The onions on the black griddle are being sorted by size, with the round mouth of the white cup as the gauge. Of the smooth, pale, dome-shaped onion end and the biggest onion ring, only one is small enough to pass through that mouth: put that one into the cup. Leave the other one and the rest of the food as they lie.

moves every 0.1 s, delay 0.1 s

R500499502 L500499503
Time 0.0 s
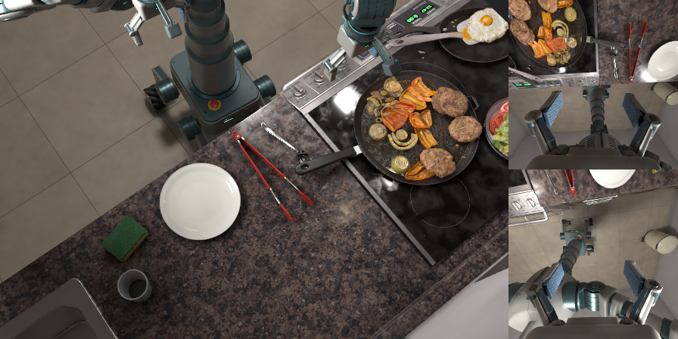C570 R453761419500600501414500449096e381739426 L552765401501600500414501448096e542742475

B501505502
R501498502 B504518506
B508533510
B511543513
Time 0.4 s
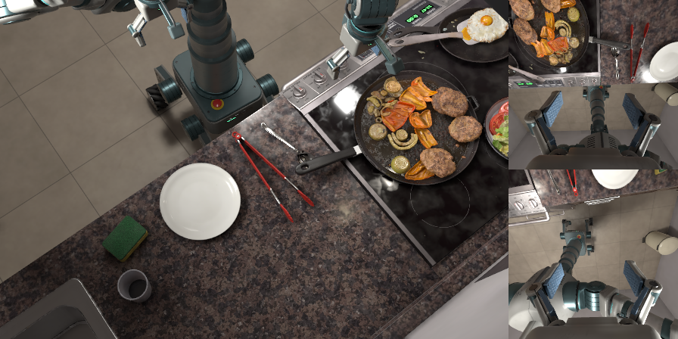C570 R456761419501600501415501448096e385738427 L555765402502600501415502447096e546742476

B511546514
B509540512
B506527509
hold
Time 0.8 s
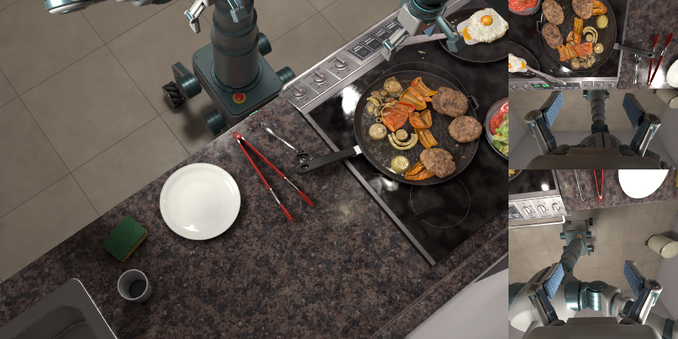C570 R484760428498600500417499445096e409737430 L585765415499600500417499444096e567741487

hold
hold
hold
hold
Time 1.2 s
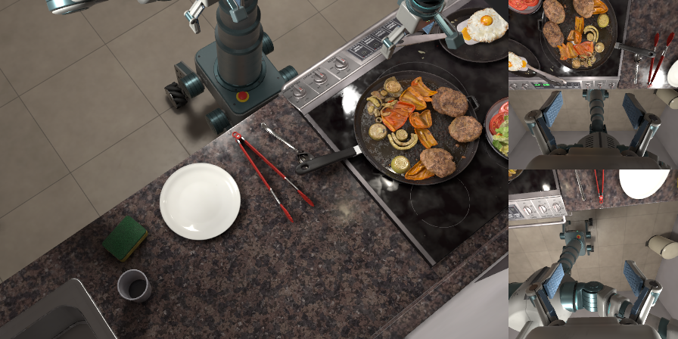C570 R480761426500600501417501444096e408740429 L580765413501600500417501444096e566742485

hold
hold
hold
hold
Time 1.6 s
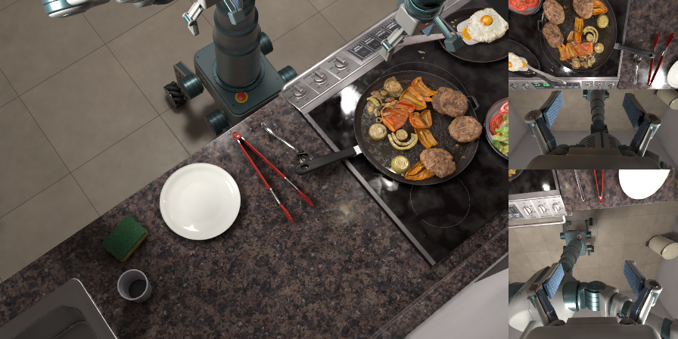C570 R482761426500600501417500444096e410738430 L582765414501600500417501444096e568742487

hold
R503504497499500499461e505504492 L501499507 B500500500
R512508494498500498500e511506487 L508499514e518493516
R524513492497500498500 L519499525e530492525
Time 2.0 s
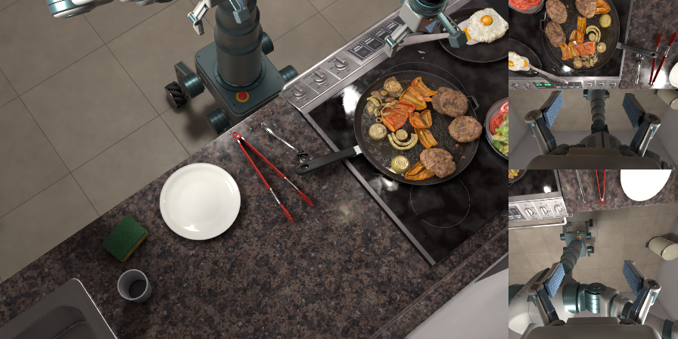C570 R484762426500600500417500444089e411739429 L583765416501600500417501444096e570740489

R534518490496500498500 L526499533e533491532
R540521487495500497500 L530498539
R543524486495500496500 L532498541
R543525484495500496500 L531499540
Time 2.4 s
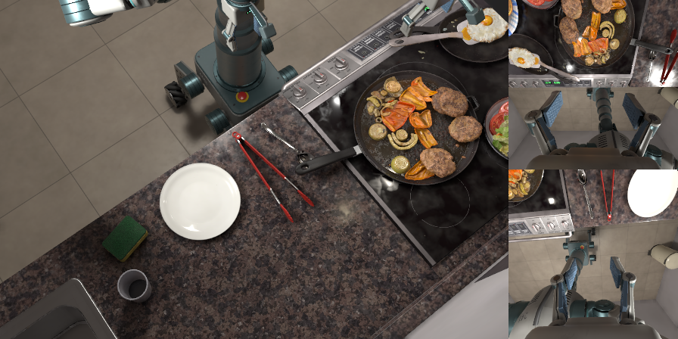C570 R499771420504600494417500445057e419739424 L595765430501600500417501444096e583735504

R543525483494500496500e529500491 L528499537
R542526482494500496500e530500492 L523499531e521505524
R542525483494500495500e532502491 L517498525
R543525483494500495500e533504492 L511498517
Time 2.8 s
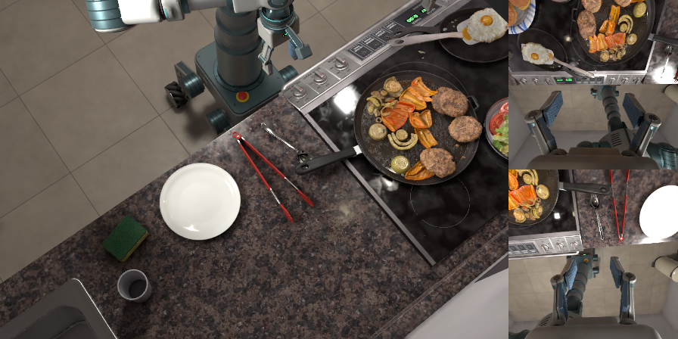C570 R518783412508599486417499445057e432739420 L606765444500600500417500444096e594735520

R542525483494500495500e535505493 L506498510
R541526483494500495500e536507493 L502499505
R542525482494500495500e537509493 L500499502
R542525482494501495500e538511494
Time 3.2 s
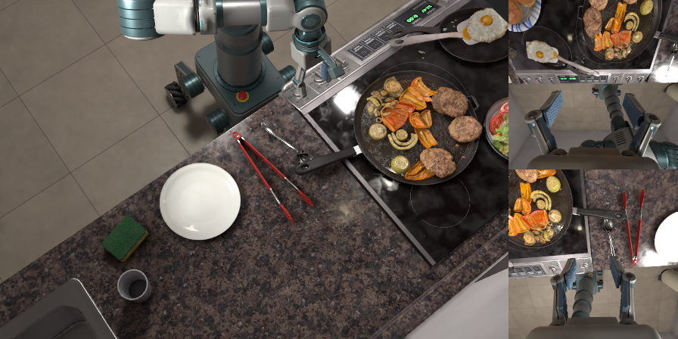C570 R537794404514596478416499445057e447741417 L609765448500600500417500444096e597735524

R542525483494501495500e538512496
R542525483494500495500e539515497
R542525483494500495500e539517498
R542525482494500496500e540519500
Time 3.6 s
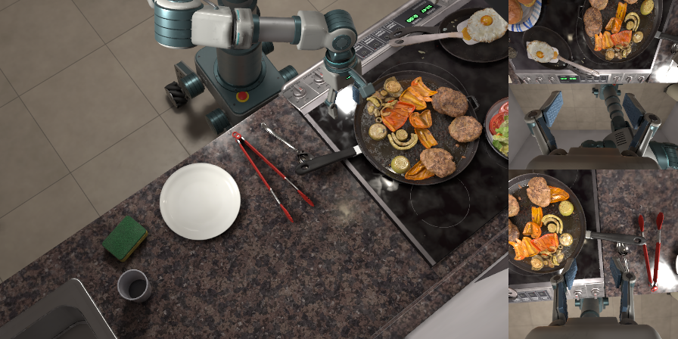C570 R556806396519593470416500446057e464746416 L609765448501600500417501444096e597735524

R542525482494500496500e540521502
R542525483494500495500
R542524483494500495500
R540523483494500495500
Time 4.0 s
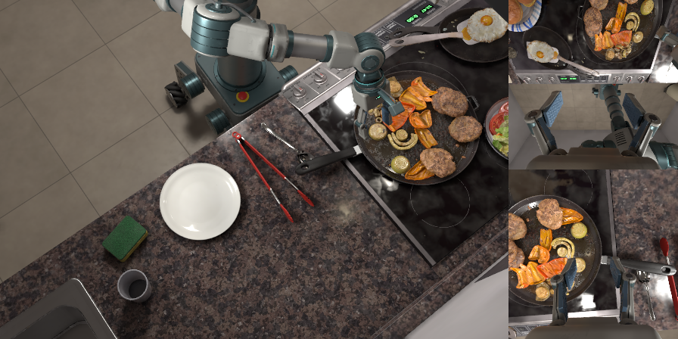C570 R575818388524590463416500446057e481755416 L609765448501600500417501444096e597735524

R537522484494500495500
R531518486495500496500
R523514489496500498500
R515508493
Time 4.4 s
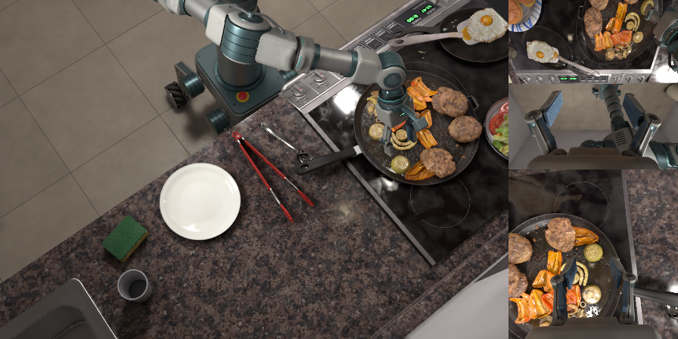C570 R591827381528586457416500446057e496767420 L610765448500600500417500444096e597735524

R508503496
R502500499
R499499500
hold
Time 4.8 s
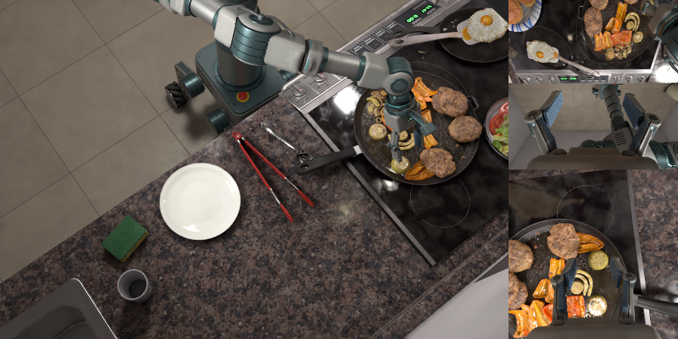C570 R594830380528585455416500446057e501772422 L609765448500600500417500444096e597735524

R498498501500500499500
R498498501
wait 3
L498498500
R497497501 L497497501
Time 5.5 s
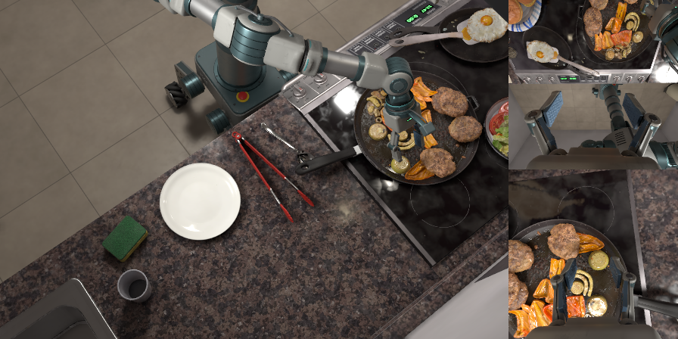C570 R594830380529585455416500446057e501771422 L609765448500600500417500444096e597735524

R496497501 L496497501
hold
hold
R498498500
hold
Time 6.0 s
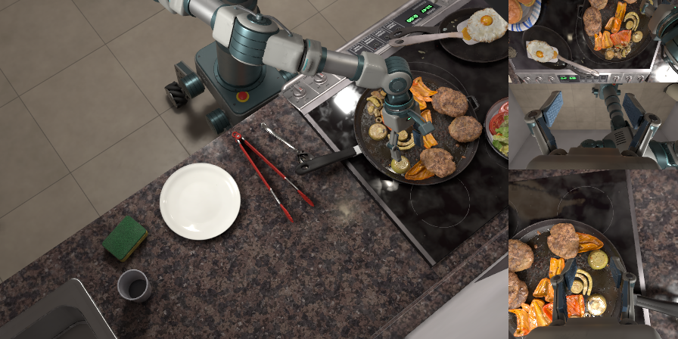C570 R594829380529585455416500446057e500771422 L609765448500600500417500444096e597735524

R498502498500498500500
R498508494500496500500
R498515491500494500500
R498522491500493500500
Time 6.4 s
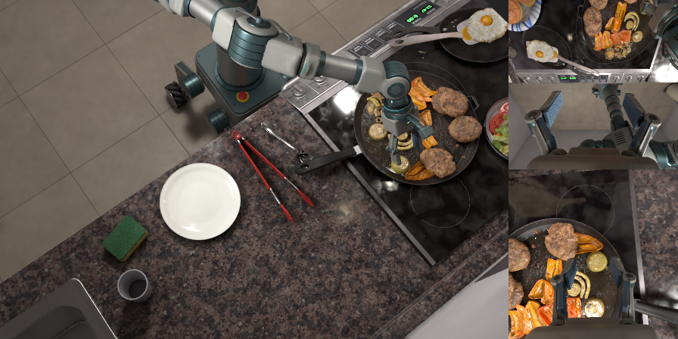C570 R594832378530585457418500443057e500772421 L609765448500600500417500444096e597735524

R498522494499495500500
R498518498
R499512501500499499500
R499508502
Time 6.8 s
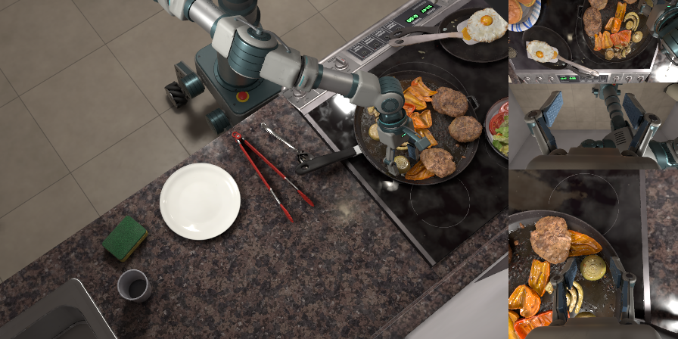C570 R594842375532585458422499438057e500778418 L609765448500600500417500444096e597735524

R498503501
hold
hold
hold
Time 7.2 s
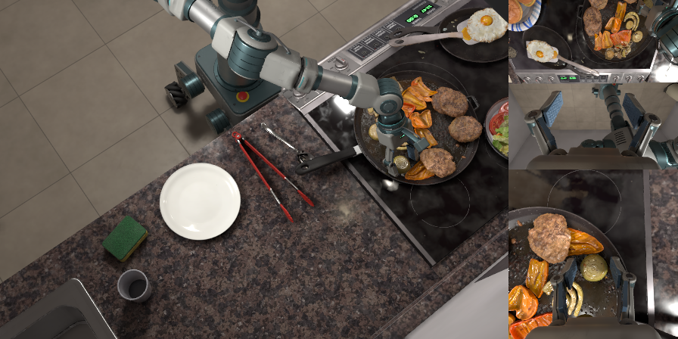C570 R594843376533585458422500437057e500779418 L609765448500600500417500444096e597735524

R498500500501500500488
hold
hold
hold
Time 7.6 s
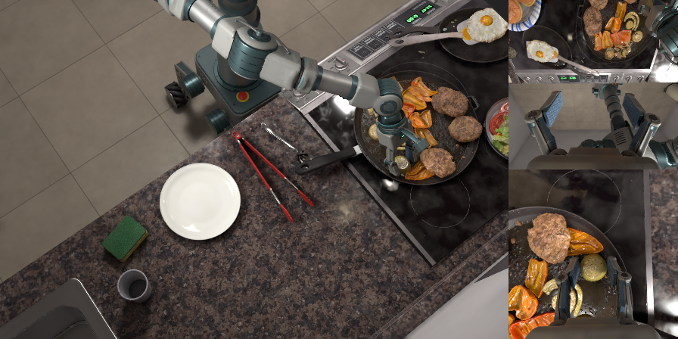C570 R594843375533585459422500437047e500780418 L609765448500600500417500444096e597735524

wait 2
R497492502
R496482504
R495468506
R493458507
